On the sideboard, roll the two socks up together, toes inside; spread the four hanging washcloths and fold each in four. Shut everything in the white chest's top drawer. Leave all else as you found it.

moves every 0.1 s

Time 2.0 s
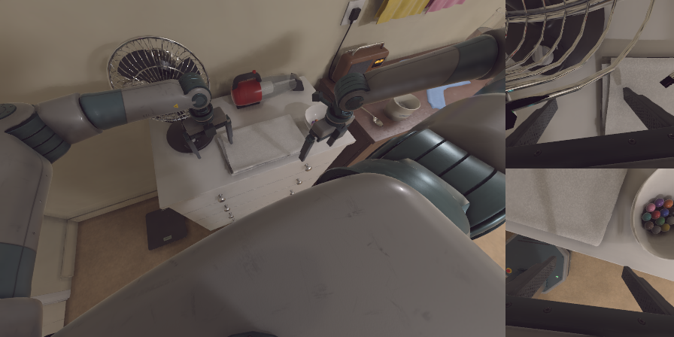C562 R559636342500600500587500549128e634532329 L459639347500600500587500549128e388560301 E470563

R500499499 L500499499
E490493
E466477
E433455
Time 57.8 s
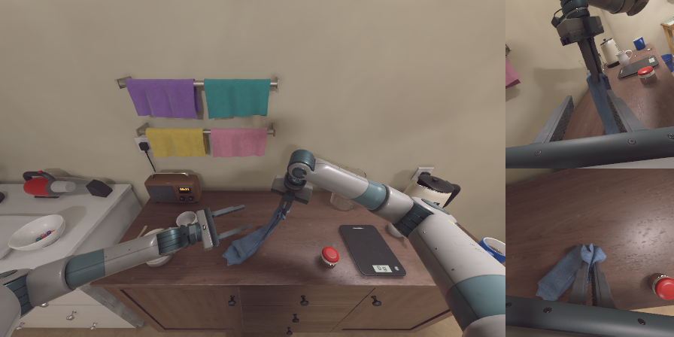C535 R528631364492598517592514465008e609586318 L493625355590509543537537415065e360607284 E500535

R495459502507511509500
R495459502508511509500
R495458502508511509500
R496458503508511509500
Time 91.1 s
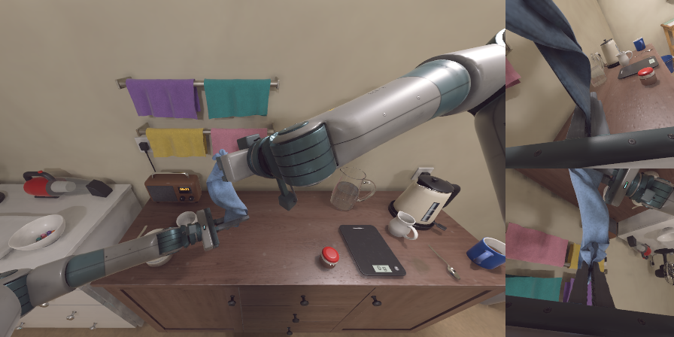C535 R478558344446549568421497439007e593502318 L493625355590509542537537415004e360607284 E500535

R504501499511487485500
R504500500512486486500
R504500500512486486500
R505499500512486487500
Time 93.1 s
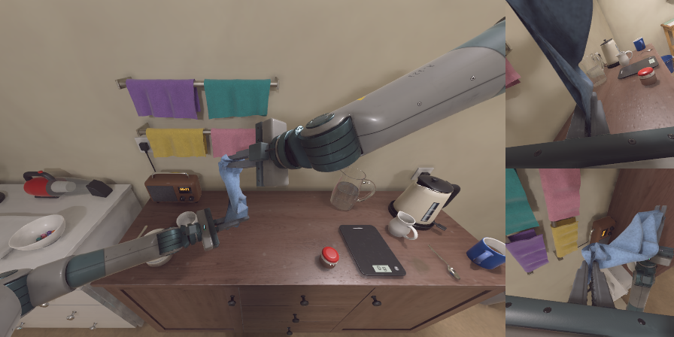C535 R483558346436550559501576435007e601485301 L493625355590509543537537415004e360607284 E500535

hold
hold
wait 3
R497498495 L501499498490499496500
R493497492501500499500 L501499498480498491500
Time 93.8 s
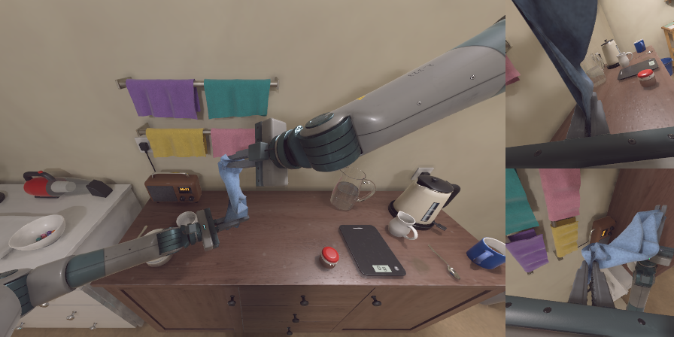C535 R482558345437550559501576435007e601485301 L493625355590509543538530413004e360607284 E500535

R489496490500501498500 L500499499473497487500
R488497490 L500499499472497486500
R488498491500500498500 L500499499471497486500
R488500492500500498500 L501499499471497486500
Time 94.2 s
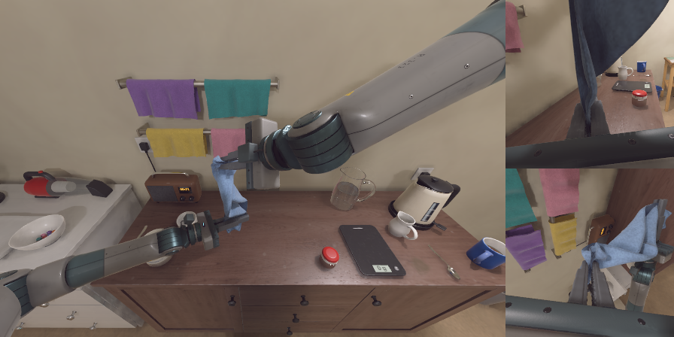C535 R478557343438552559502576435007e595481301 L493625355590509543543490410004e360607284 E500535

R489500492500500498500 L501499499471497486500
R488500492 L501499499471497486500
R489500493500500498500 L501499499471497486500
R491502494 L501499499471498486500
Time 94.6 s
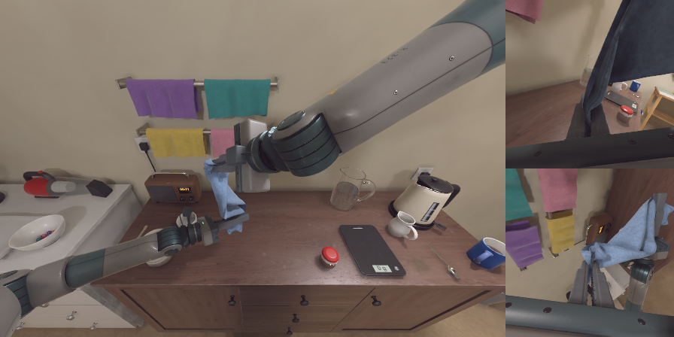C535 R473558340440554559504576435007e588478302 L493625355590509543542451423004e360607284 E500535

R494503496500500498500 L501499499471498485500
R498504498 L501499499471497486500
R500504499499501499500 L501500499471497486500
R501504499499501498500 L502499498471497486500
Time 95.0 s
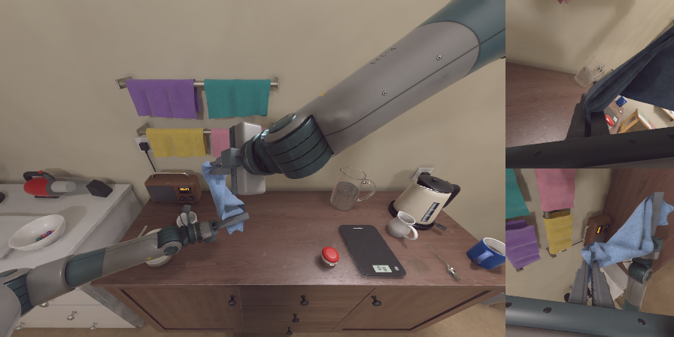C535 R472560340441555559504575434007e584477302 L493625355590509542532421448004e360607284 E500535

R501504499 L501499498472497486500
R501504499500500498500 L501499498472497486500
R501504499500500498500 L501499499471497486500
R501504500499500498500 L502499499471497486500
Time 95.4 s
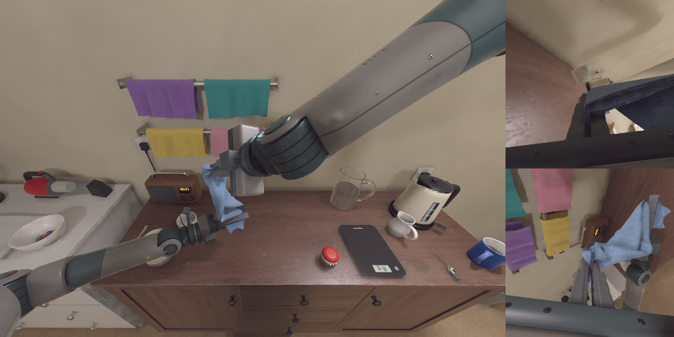C535 R472561340443557559506574433007e582476302 L493625355590509543518403482004e360607284 E500535

R502505499499500498500 L502499499471498486500
R502505499499500498500 L501499498471498486500
R502506498499500497500 L501499499471497486500
R501506499499500497500 L502499498471497486500
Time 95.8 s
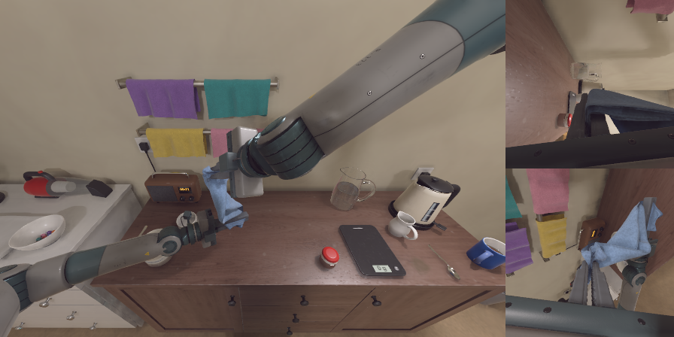C535 R472564340445560558508573432007e580476302 L493625355590509542501402519004e359604286 E500535

R501506498499500497500 L502499498471497486500e500493507
R502506499499500497500 L501498499472497486500
R502506499498500497500 L501498499471497486500e499488510
R502505499 L502499498471497486500e500491508
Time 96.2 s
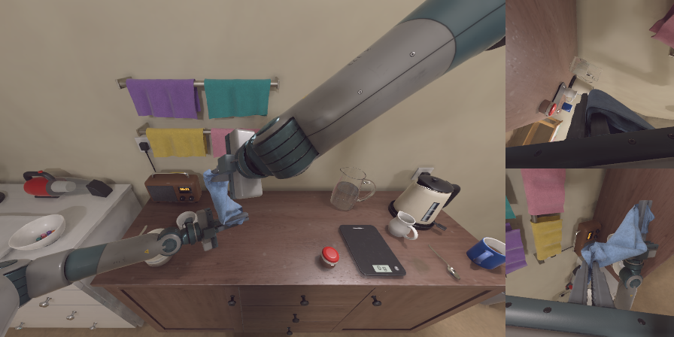C535 R472566340447563557511571431007e578474301 L493625355590509542483417553004e359602287 E500535

R501505498498501498500 L502498498471497486500e500491508
R502506498499501497500 L502498498471497486500e500493506
R501506499499500497500 L502498498471498486500e501495505
R501506499499500497500 L501499498471498486500
